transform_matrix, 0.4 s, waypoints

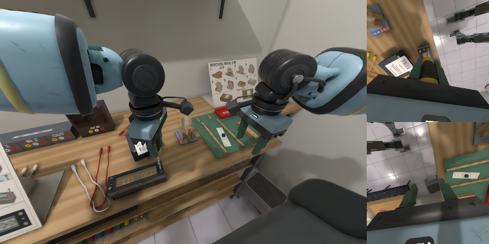R 354 -302 191, 0 0 -100, 100 -1 0, 55. L 430 -40 195, 0 0 -100, -85 52 0, 29. Base. Head -21 39. Camera 193 -31 473, 72 -28 -63, -36 -93 0
right matrix: 0.006 1.000 -0.003 0.354 1.000 -0.006 0.004 -0.302 0.004 -0.003 -1.000 0.191; gripper: 0.055
left matrix: -0.521 -0.854 0.001 0.430 -0.854 0.521 0.001 -0.040 -0.002 -0.001 -1.000 0.195; gripper: 0.029
base: 0.000 0.000 0.000
head: -0.368 0.684

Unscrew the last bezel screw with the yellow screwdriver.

left matrix: -0.568 -0.823 0.007 0.429 -0.823 0.568 -0.004 -0.035 0.000 -0.008 -1.000 0.220; gripper: 0.000
